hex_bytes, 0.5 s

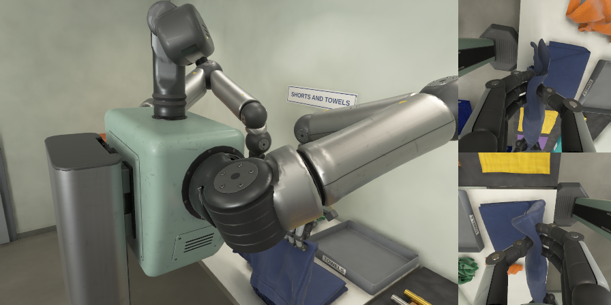R 213 456 696, 0 100 0, -78 0 -63, 6, tips 0 -10 143, 23 10 145, 0 13 146, -23 10 145. L 97 456 840, 0 100 0, 79 0 62, 6, tips 0 9 142, 23 -10 145, 0 -15 146, -23 -11 145. Base. Camera 722, 1 30 95, 100 -5 0

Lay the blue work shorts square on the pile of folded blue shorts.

808778857800800800FFF80080080080080080080080080080080080080088C858800800800FFF800800800800800800800800800800800800800800800
